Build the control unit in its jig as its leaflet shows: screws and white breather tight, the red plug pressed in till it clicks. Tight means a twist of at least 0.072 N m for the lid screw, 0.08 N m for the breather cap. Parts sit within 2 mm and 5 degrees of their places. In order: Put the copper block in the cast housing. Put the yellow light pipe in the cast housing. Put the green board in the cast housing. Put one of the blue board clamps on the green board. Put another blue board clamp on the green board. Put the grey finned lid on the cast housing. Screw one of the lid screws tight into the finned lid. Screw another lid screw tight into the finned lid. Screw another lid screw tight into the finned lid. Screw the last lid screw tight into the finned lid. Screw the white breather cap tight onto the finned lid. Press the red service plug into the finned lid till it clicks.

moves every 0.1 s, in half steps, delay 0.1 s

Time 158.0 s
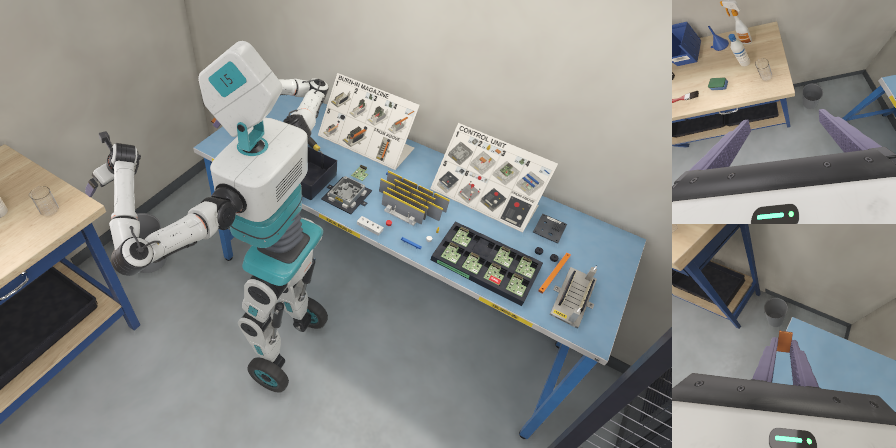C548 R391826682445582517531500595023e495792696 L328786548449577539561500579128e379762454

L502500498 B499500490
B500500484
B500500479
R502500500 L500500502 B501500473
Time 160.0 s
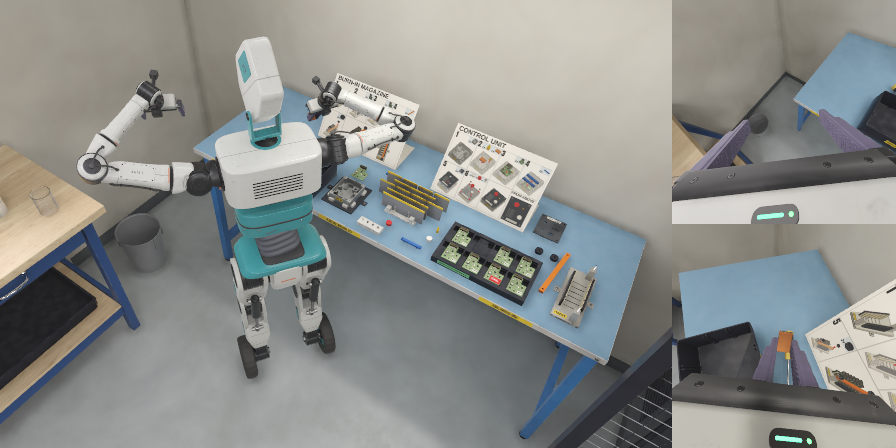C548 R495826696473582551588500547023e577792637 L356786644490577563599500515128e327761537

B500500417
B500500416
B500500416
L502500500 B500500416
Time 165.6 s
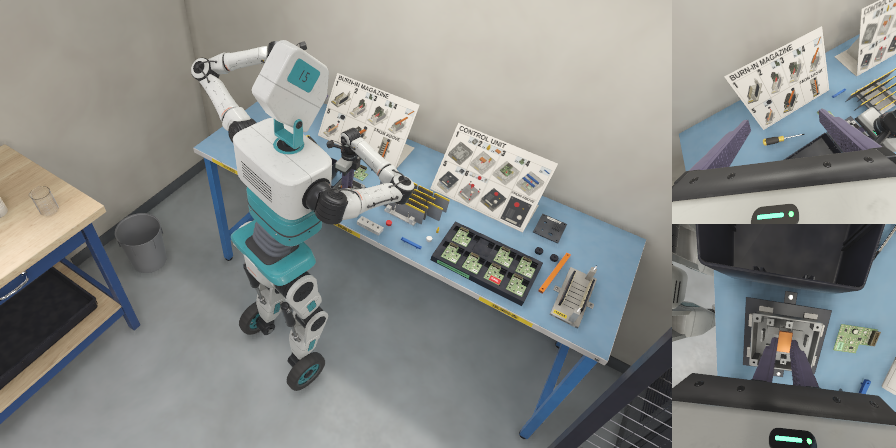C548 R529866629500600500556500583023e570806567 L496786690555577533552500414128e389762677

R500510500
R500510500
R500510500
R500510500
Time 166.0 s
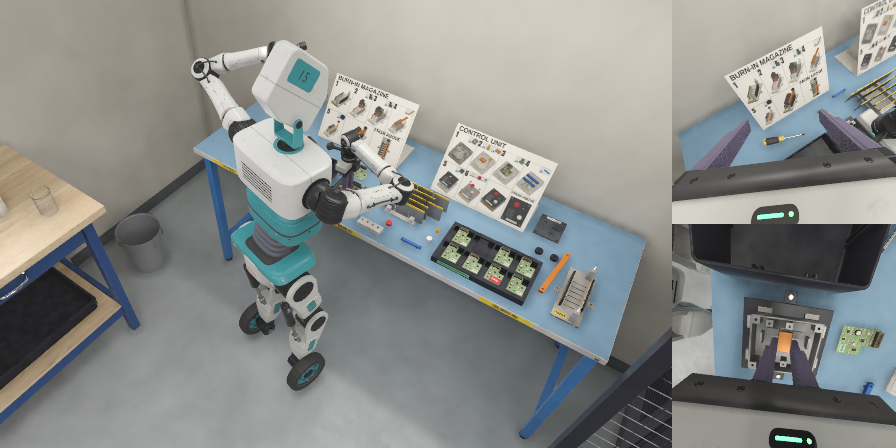C548 R529868629500600500556500583023e570807567 L496786690555577533552500414128e389762677

R500510500
R500510500
R500510500
R500506500
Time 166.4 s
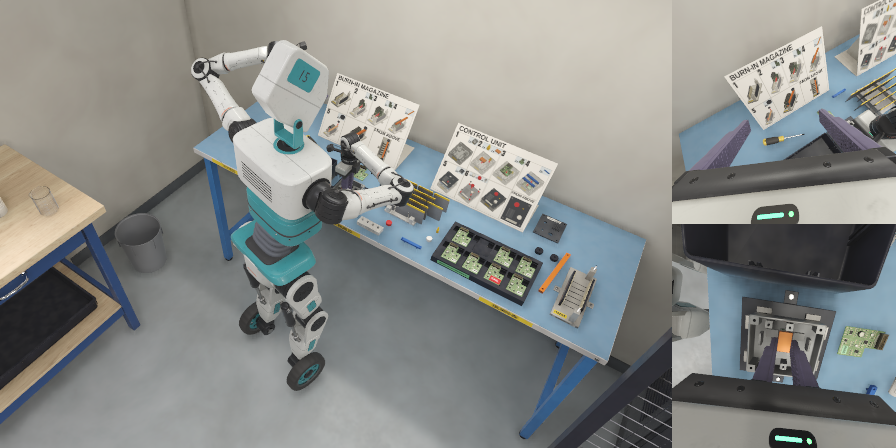C548 R529870629500600500556500583023e570808567 L496786690555577533552500414128e389762677

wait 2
R500504500
R498502502
hold
R495502503
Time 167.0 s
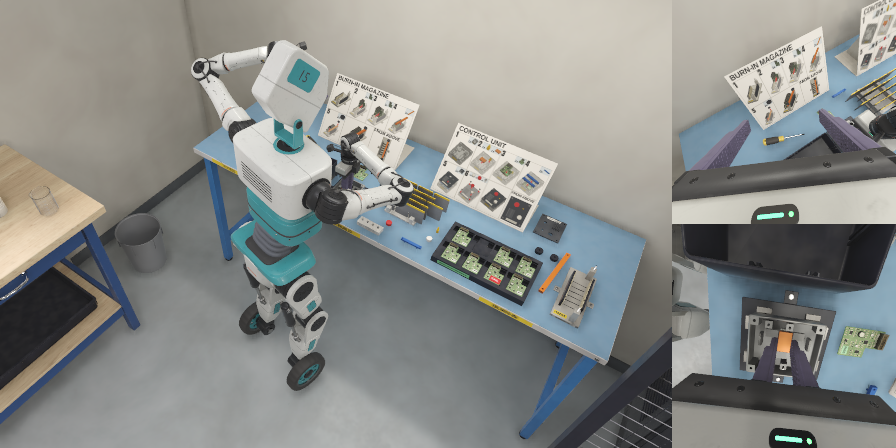C548 R528870629500600500556500583023e570808567 L496786690555577533552500414128e389762677

R498502502
R500502500
R502502498
R505502497
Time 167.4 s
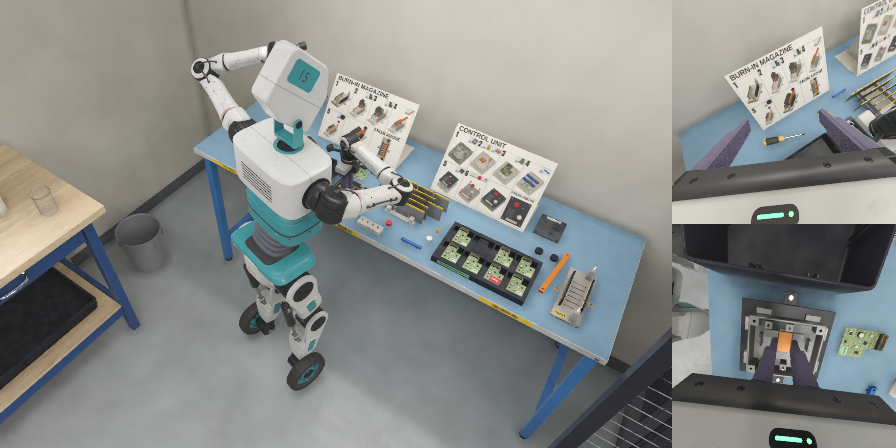C548 R528870629500600500556500583023e570808567 L496786690555577533552500414128e389762677

R507502495500500500500
hold
R502502500
R501502504
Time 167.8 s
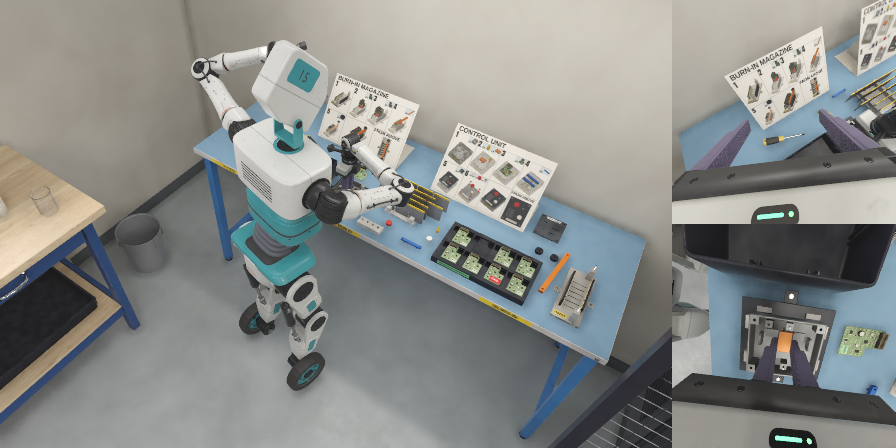C548 R529870629499600500556500583023e570808566 L496786690555577533552500414128e389762677

hold
R501502504
R500502502
R498502500
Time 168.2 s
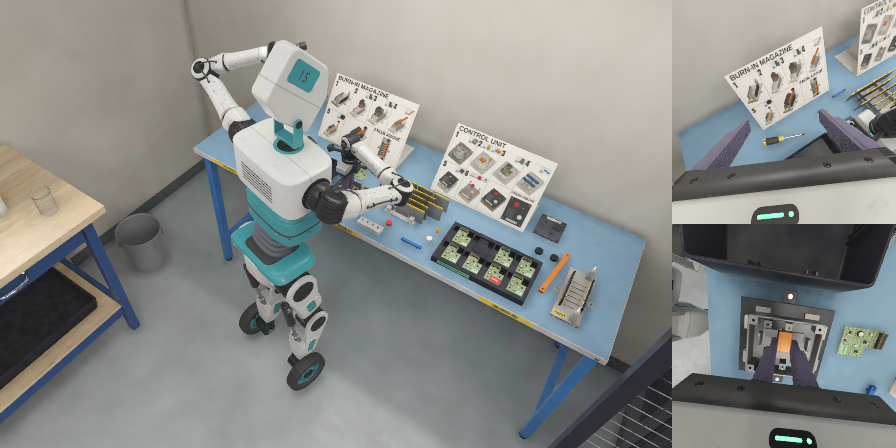C548 R529870629500600500556500583023e570808567 L496786690555577533552500414128e389762677

R496502497
R497502495
R495502493
hold
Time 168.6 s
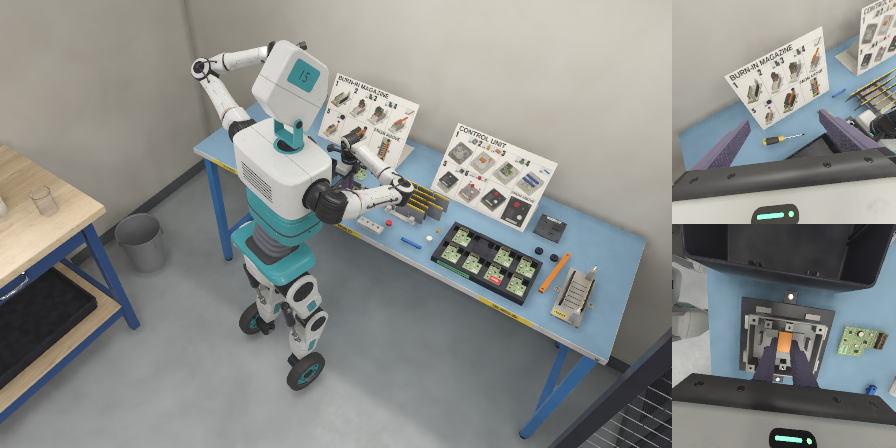C548 R529870629500600500556500583023e570808567 L496786690555577533552500414128e389762677

R500502500
R502502502
R502504502
hold
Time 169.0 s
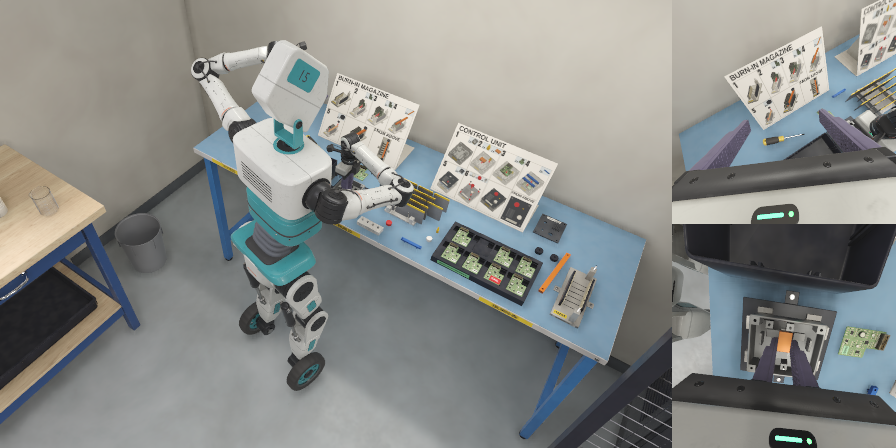C548 R528870629500600500556500583023e570808566 L496786690555577533552500414128e389762677

hold
R501504504
R501502506
hold
R501502506
R501502504
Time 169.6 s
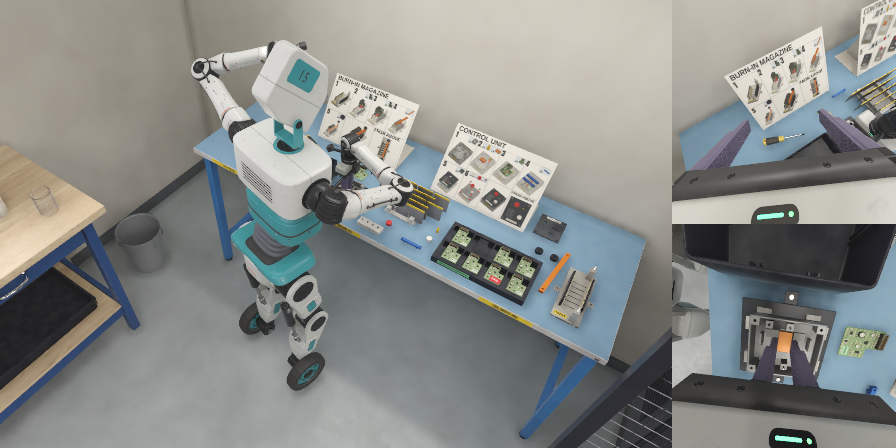C548 R528870629500600500556500583023e570808567 L496786690555577533552500414128e389762677

R502502500
R502502498
R503502496
R503502494
hold
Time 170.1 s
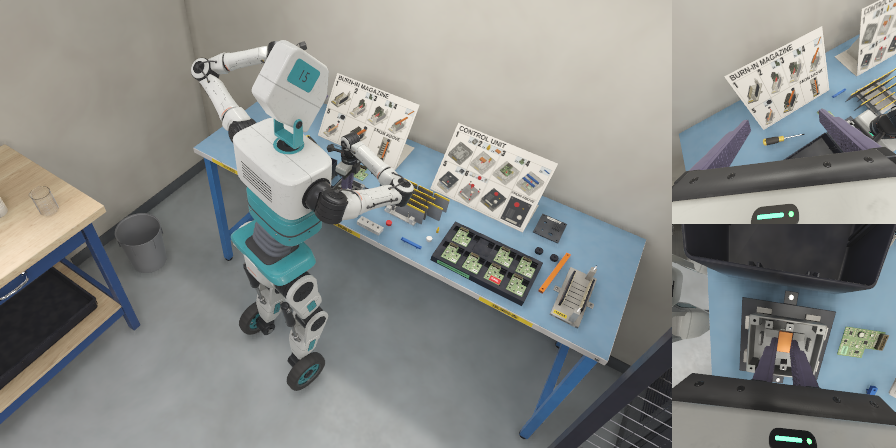C548 R529870629500600500556500583023e570808566 L496786690555577533552500414128e389762677

R502502498
R504502503
hold
R506502503
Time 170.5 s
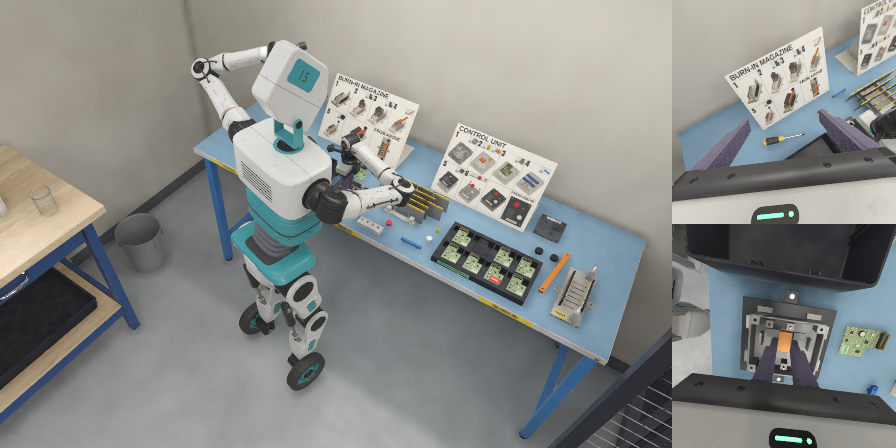C548 R529870629500600500556500583023e570808566 L496786690555577533552500414128e389762677

R504502503
R498500502
R496500501
R494500499
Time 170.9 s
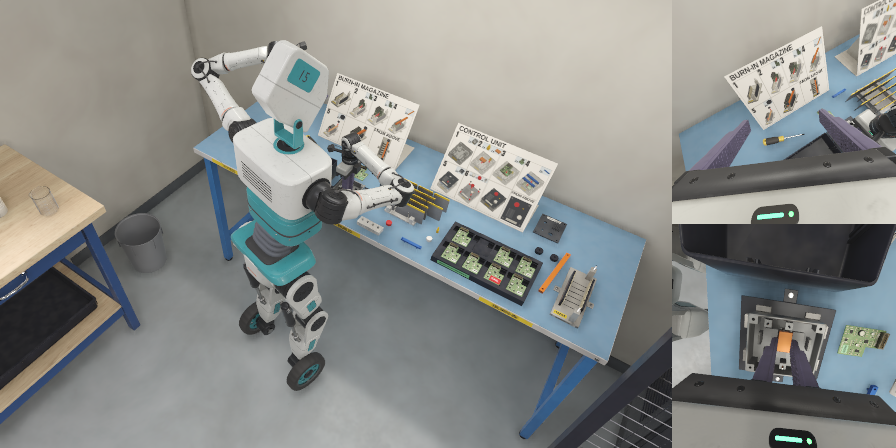C548 R529870629500600500556500583023e570808566 L496786690555577533552500414128e389762677

R492498499
hold
R498500502
R500500502
